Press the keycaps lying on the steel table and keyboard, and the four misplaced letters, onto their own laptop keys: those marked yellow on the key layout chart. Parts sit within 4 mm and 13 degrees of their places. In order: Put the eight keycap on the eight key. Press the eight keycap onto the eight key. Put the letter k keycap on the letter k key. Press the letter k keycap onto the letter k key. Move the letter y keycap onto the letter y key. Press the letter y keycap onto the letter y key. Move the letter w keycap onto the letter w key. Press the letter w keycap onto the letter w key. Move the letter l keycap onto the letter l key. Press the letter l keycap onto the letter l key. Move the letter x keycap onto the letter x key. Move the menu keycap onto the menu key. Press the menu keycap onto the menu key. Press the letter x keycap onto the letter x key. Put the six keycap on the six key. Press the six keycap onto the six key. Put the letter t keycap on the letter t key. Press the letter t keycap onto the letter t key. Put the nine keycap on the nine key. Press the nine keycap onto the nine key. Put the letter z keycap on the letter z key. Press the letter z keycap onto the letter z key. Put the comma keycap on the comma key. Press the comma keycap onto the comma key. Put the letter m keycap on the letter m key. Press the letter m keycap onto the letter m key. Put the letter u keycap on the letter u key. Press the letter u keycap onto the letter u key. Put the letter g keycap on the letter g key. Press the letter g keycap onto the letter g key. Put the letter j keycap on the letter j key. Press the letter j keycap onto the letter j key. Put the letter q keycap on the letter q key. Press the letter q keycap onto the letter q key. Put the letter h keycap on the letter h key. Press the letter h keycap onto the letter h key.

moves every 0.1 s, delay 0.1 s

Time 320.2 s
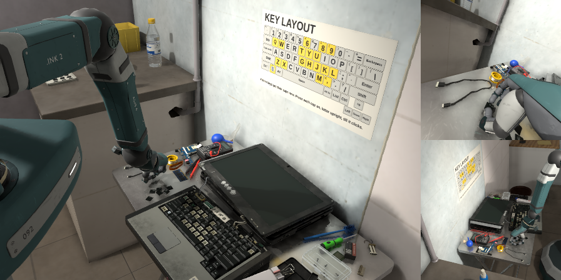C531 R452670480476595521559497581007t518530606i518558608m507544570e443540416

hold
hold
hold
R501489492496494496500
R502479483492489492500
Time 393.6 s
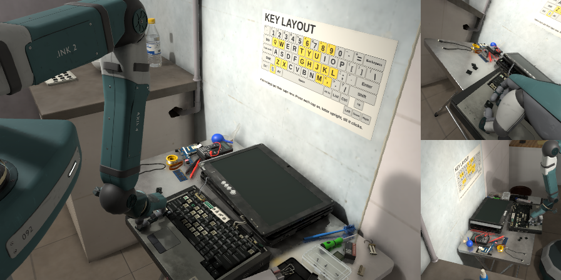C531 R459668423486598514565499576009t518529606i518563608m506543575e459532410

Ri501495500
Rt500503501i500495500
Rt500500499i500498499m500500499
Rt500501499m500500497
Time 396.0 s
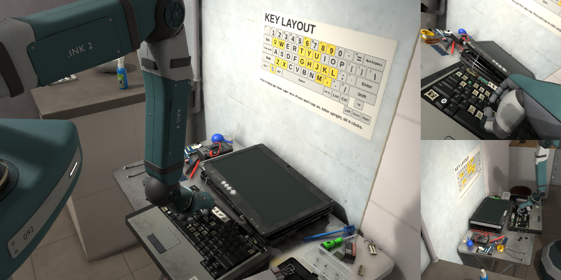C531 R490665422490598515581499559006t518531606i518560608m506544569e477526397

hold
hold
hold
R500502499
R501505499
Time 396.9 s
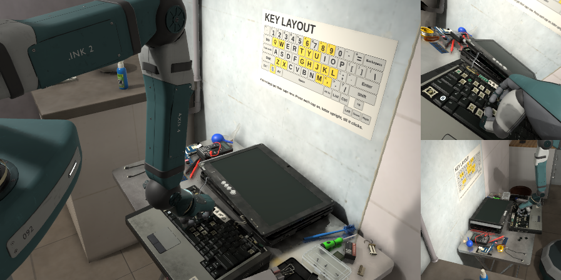C531 R491667421491598515581499559006t518531606i518560608m506544569e477528397

hold
hold
hold
R499500500
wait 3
Ri500499500
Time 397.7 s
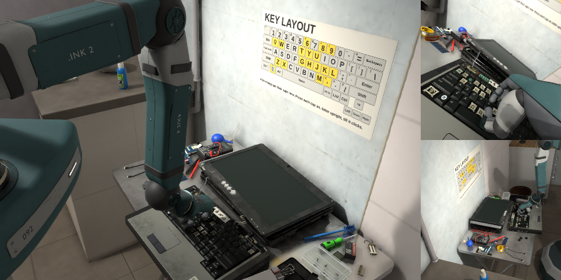C531 R490667421491598515581499559006t518531606i518560608m506544569e477528397

Rt501500500i500499500
Rt500497501i500502500
Rt500495501i500505499
Rt499494500i499508499m500500501
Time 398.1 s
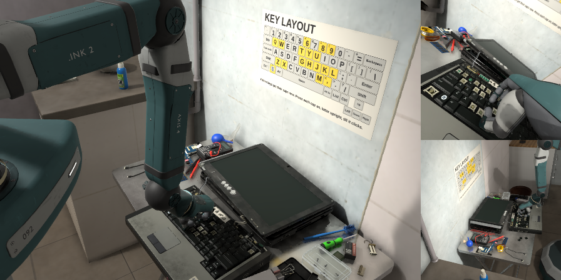C531 R490667421491598515581499559008t518529606i518560608m506544569e477528397

Rt499498500m500500503
Rm500499504
Rm500499504
Rm500500503
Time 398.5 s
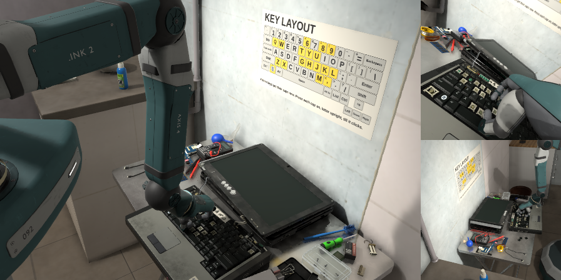C531 R490667421491598515581499559015t517526607i517568607m506544572e477528397

hold
R500498500
R500494500
R497493498498500502500
R491496494495501506500
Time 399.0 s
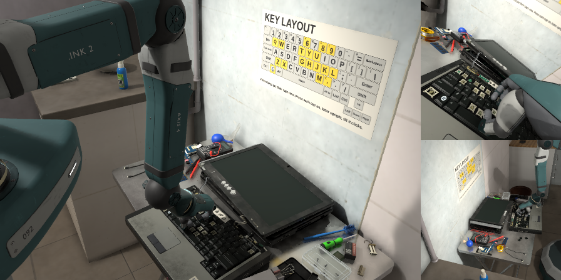C531 R490666421491598515581499559015t517526607i517568607m506544574e477527397

R491499494495502506500
R496500497
hold
hold
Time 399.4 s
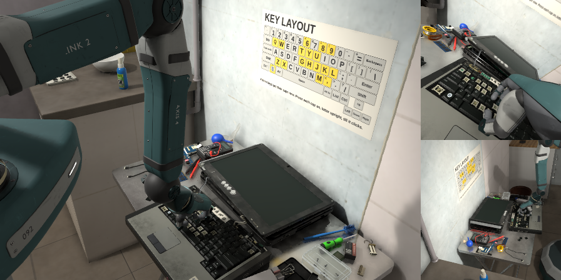C531 R487665419484598510582507558015t517526607i517568607m506544574e476524397

R499500500500500500500
hold
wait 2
R498503499
R496506498
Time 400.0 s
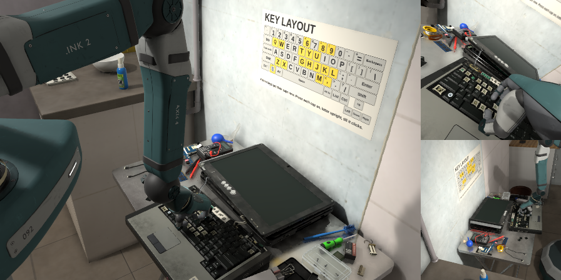C531 R487665419484598510581507558015t517526607i517568607m506544574e476524397

R497505498
R499503500
hold
R500501500
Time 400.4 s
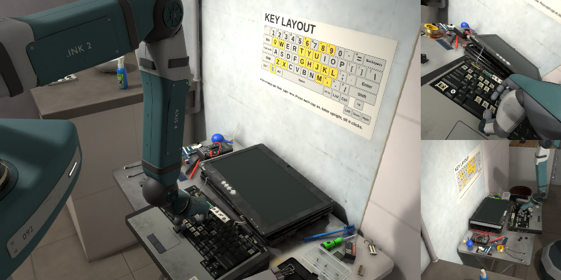C531 R486667419484598510581507558015t517526607i517568607m506544574e476526398

hold
R500501500
Ri500500501
R500501500
hold
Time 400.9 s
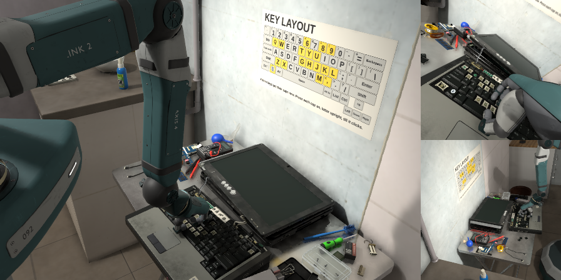C531 R486668419484598510581507558014t517526607i517568607m506544574e476526398

hold
R499499500
R500496500
R502494501
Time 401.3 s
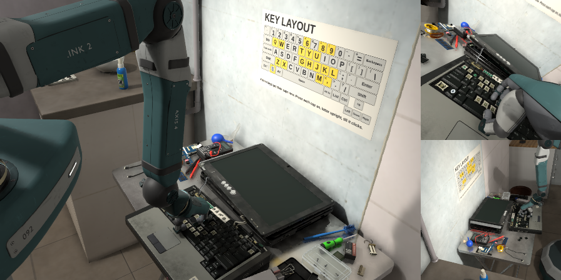C531 R486667419484598510581507558014t517526607i517568608m506544574e476526398

R504494501
R503496501
hold
hold
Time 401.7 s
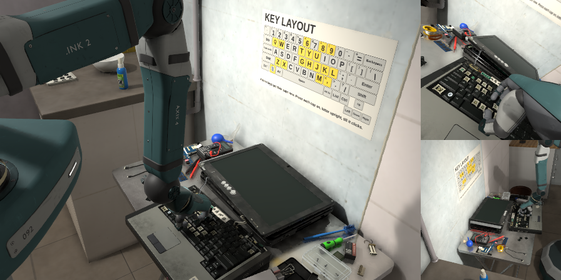C531 R487665419484598510581507558015t517526607i517568608m506544574e476524397

hold
hold
R488494513499491498500
R476489527497482495500
R471492533497479494500
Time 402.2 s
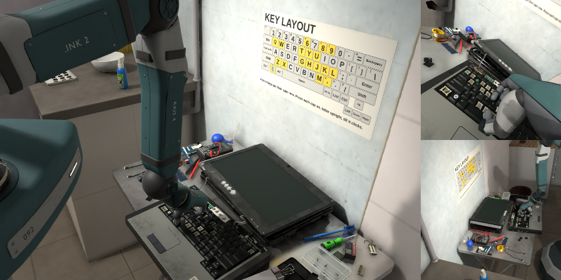C531 R484664423486599507576506565015t517526607i517568608m506544574e474523398

R469497534498479493500
R468499534499478493500
R468500535499479493500
R467501535499479493500
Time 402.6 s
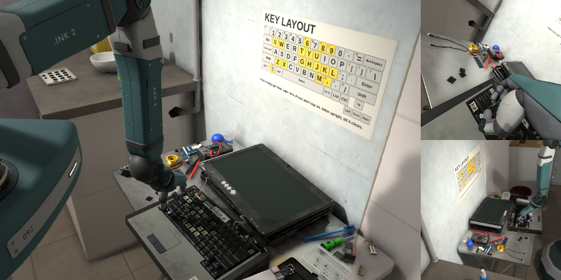C531 R471662437496600501551502586015t517526607i517568608m506544574e462521406

R468502534499480493500
R469509532499481493500
R472515529500484494500
R482511517500490496500
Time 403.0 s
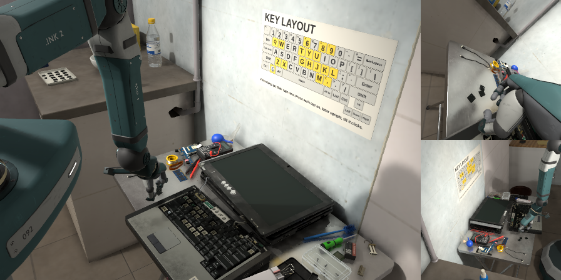C531 R459665452507600499524499597015t517526607i517568608m506544574e450524412

R493504505
hold
hold
hold
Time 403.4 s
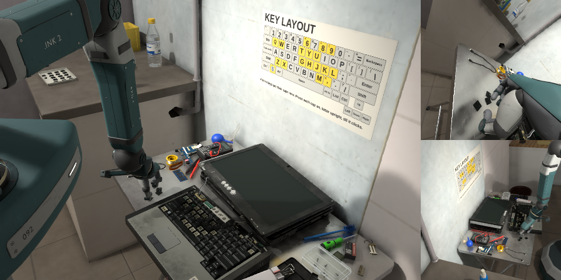C531 R456667454509600499518499598015t517526607i517568608m506544574e446527414

hold
R500499500
hold
R500500500
hold
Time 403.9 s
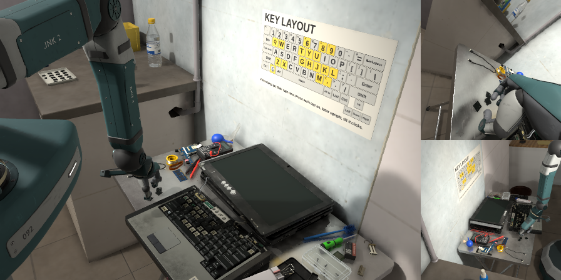C531 R456667455509600499518499598015t517526607i517568608m506544574e446527414

R500501500
R496507501500499500500
R493514501
R493515501500499500500
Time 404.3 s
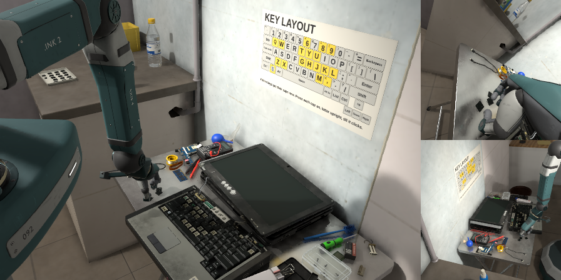C531 R455669455509600499517499598015t517526607i517568608m506544574e446529414

R495513501500499500500
R497510501
R499508500
hold
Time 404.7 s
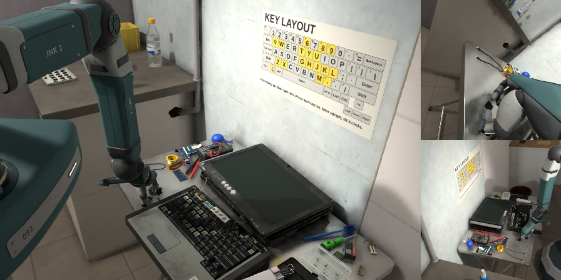C531 R453675455509600500516499599014t517526607i517568608m506544574e445534415

Ri500501500
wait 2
Rt500505500i500496501
hold
Rt501504500
Rt501502500i501495500
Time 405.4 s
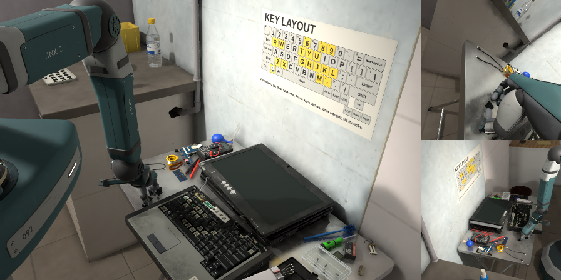C531 R453675455509600500516499599010t517530606i517565607m506544574e445535415

Ri501495500
Rt500497500
hold
Rt500500499m500500499
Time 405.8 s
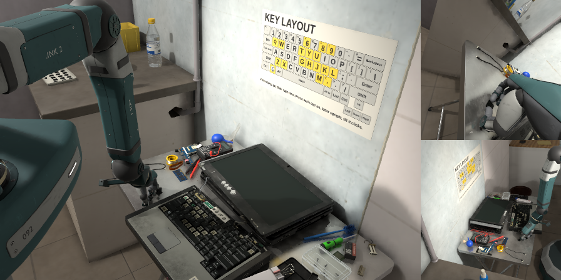C531 R453675455509600500516499599006t518531606i518561607m506544574e445535415

R500502498501503502500t500503499i500498499m500500497
R500502498502508506500
R500502497502511508500m500500497
R501502498502513509500m500500497
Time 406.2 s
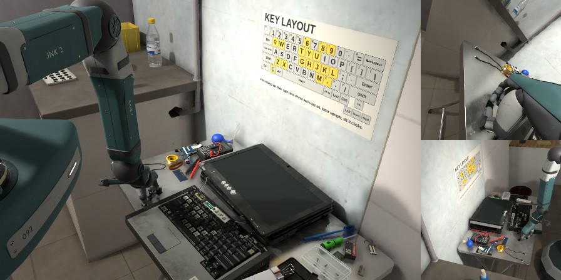C531 R453675455505600501522498598006t517531606i518560607m506544572e445536415

R501502498503513509500m500500497
R501502497503513509500m500500497
R501502497504513509500
R500502497505513509500
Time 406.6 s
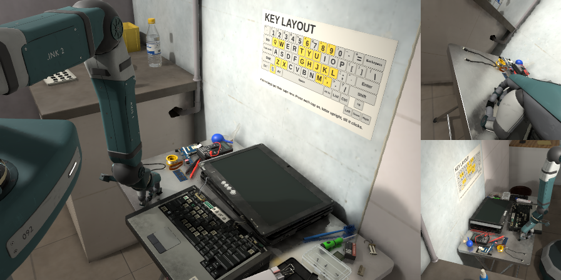C531 R453675455492599506540498592005t517532605i518560607m506544568e446536415

R500502497505513509500
R500502496505512508500
R500502496506512508500
R500502497507512508500
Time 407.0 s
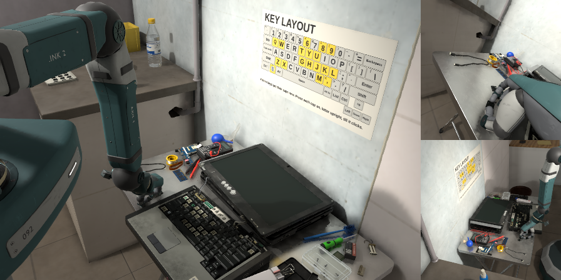C531 R452675454481597516557498582005t517532605i518560607m506544567e447538415

R500502497506509507500
hold
hold
Rm500500499
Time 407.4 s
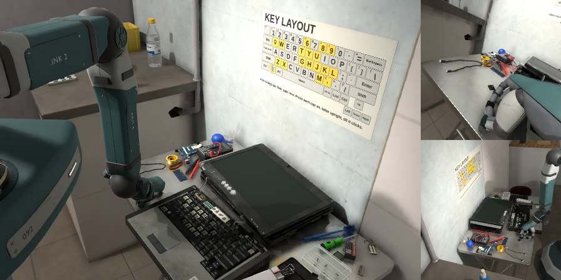C531 R452675454475593526567497574005t517532605i518560607m506544567e447540415

Ri500499500
Rt500499500i500501500m500500501
Rt500496500i500503500m500500501
R500501499t499494501i499505500
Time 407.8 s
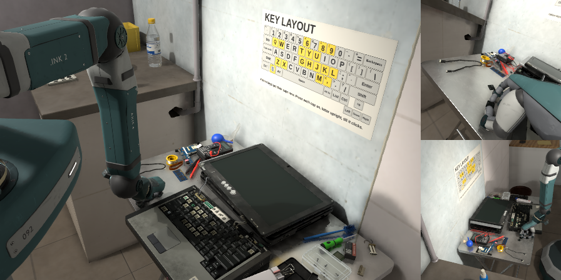C531 R452675454475593526567497574005t518532605i518561607m506544567e447540415

Rt499492502i499507500m500500503
Rt499493502m500500505
R500501499500500500500t499494502m500500505
Rt499495502m500500504
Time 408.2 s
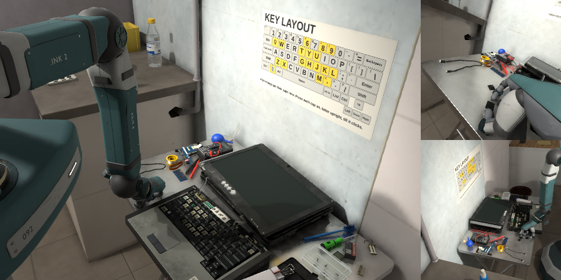C531 R452675454475593526567497574015t517526605i517568607m506544571e447540415

Ri500500501
hold
hold
R501501498498498498500
R503500498496496496500
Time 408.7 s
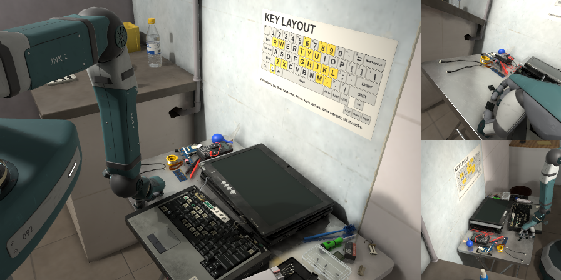C531 R452675454475593526567497574017t517524606i517568608m506544574e447540415

R503500498497497497500
hold
Rt499500501
hold
Rt499504501i500495500
R500501500t500505500
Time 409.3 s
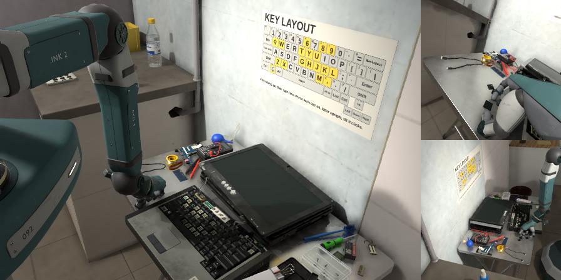C531 R453675454477595521564498577018t517523607i517568608m506544574e448538415

Ri501495500
Rt500504499i501494499
Ri501495500
Rt500503500i501495500
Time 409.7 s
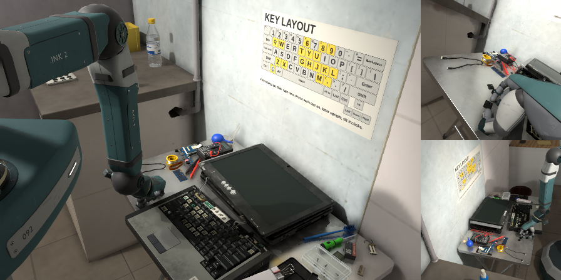C531 R453675454477595521564498577010t518528607i518562608m506544574e448538415

Rt500503500i500495500
Rt500504500i500495500
Rt500500499i500499499
Rt500501499i501498498m500500498
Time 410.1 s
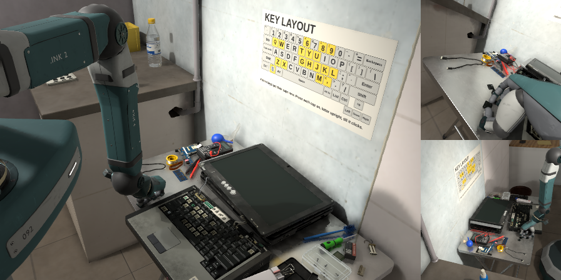C531 R453675454477595521564498577006t518530607i518558609m506544574e448538415

Rm500500497
R500501500i500498499m500500497
R500502500m500500497
hold
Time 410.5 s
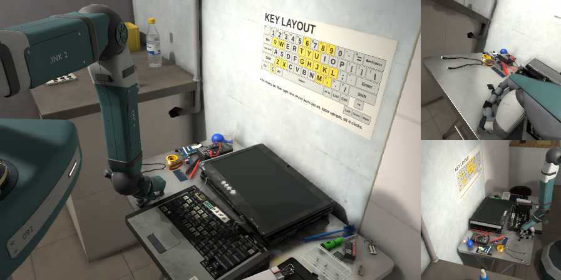C531 R453675454477595521564498577006t518530606i519558608m506544571e448539415

hold
hold
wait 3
R500499500
R500494500
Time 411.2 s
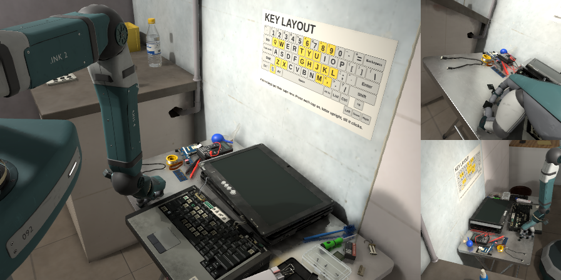C531 R453675454477595521564498577006t518530606i518558608m507544569e448539415

R500485500
R500479500
R500485500
R500495500
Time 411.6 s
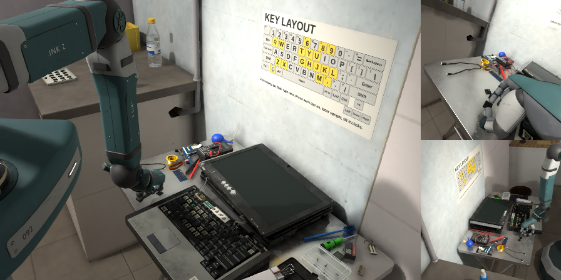C531 R453668454477595522564498577006t518530606i518558608m507544569e448533414

hold
hold
R500493497501494494500
R501486493502489488500t499502499i500497499m500500499
R502487491503488487500
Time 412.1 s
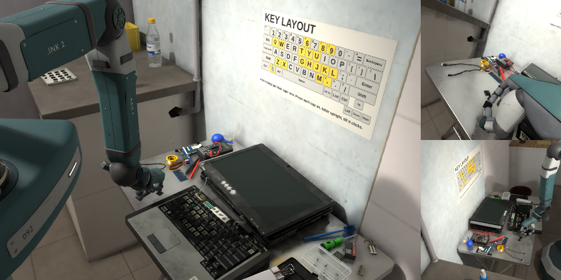C531 R453667453480596521561495579006t518530606i518558608m507544569e448531414

R501492491502488487500
R501495492502488486500
R501496492502489486500
R501497491502489486500
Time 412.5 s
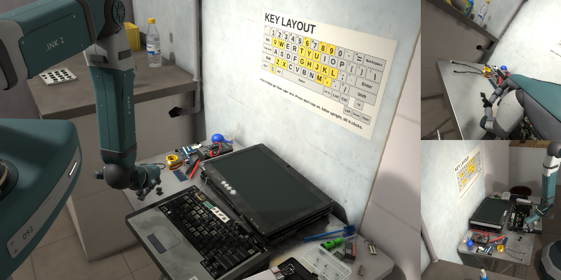C531 R454663449497597522543481588005t517531606i518558609m507544568e448529414

R501498491502489485500
R501499492502490485500
R501500492501490485500
R502500492501490485500
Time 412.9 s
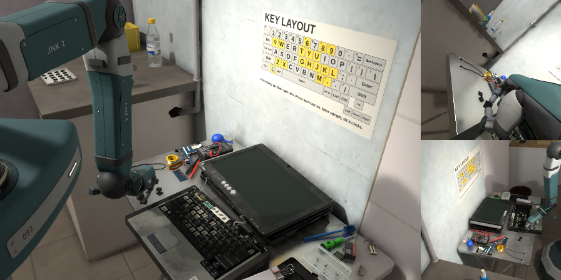C531 R456661446515596526523471593005t517531607i518558609m507544568e448531414

R501500491502491485500
R501500491502491484500
R501500491501491484500
R501500491501492484500
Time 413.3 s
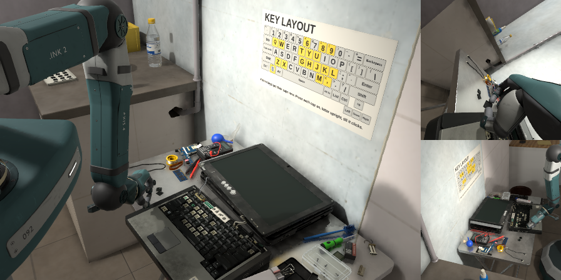C531 R457661442533589531501467594005t517531607i518558609m507544568e448536414

R501500492501492484500
R501501491501492483500
R502500491502493483500
R502500491501493483500
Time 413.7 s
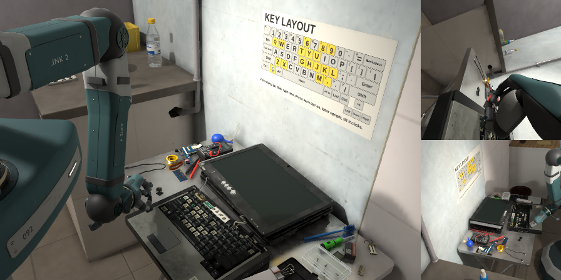C531 R458661439549579537481468593005t517531607i518558609m507544568e448541414

R501501492501493483500
R501501492501494483500
R502501491501494483500
R502501491501495483500
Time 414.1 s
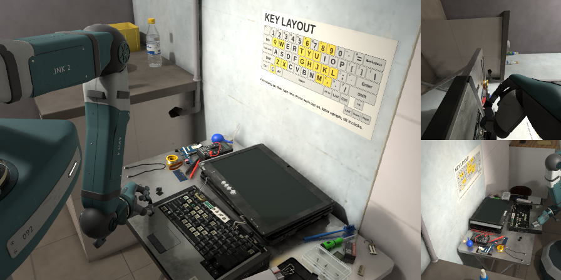C531 R459660435564563544464474589005t517531607i518558609m507544568e448548414

R501501491501495482500
R501501491501495482500
R502502491501496482500
R502503491501496482500
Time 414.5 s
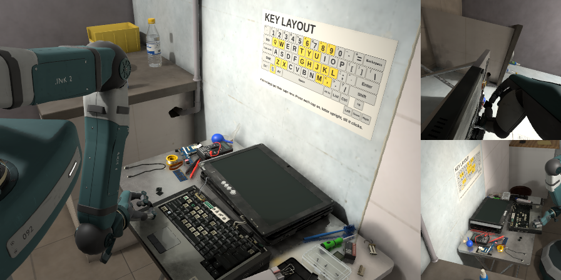C531 R460660432574544551451484586005t517531607i518558609m507544568e448556413

R501504491501497483500
R501508492501498486500
R501512495500499489500
R501511497500499494500
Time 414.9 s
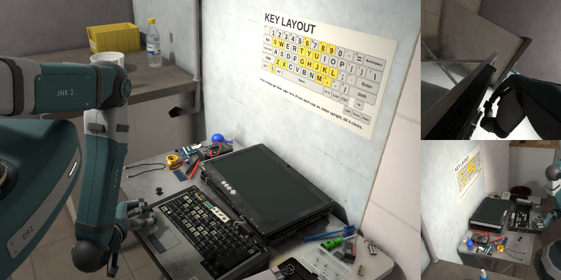C531 R461661428580524555444497583005t517531607i518558609m507544568e447565411

R500506498
R499502499
R497502498
R496502497
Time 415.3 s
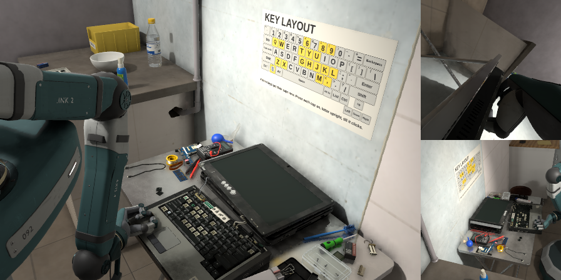C531 R461664427581519555444499583005t517531606i518558609m507544568e447569410

R496502496499499500500
R495502496
R495501497500499500500
hold
